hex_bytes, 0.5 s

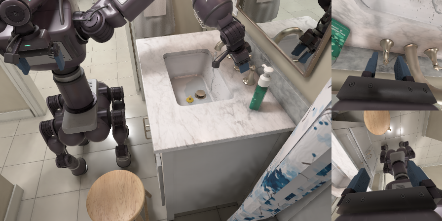R -387 393 563, 0 100 0, -98 0 -18, 94. L 303 562 775, 42 90 13, -22 -4 98, 42. Camera 1539, -2 73 68, 100 3 0

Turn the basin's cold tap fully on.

8007FF8008008008000009996CC4BE80080080066C
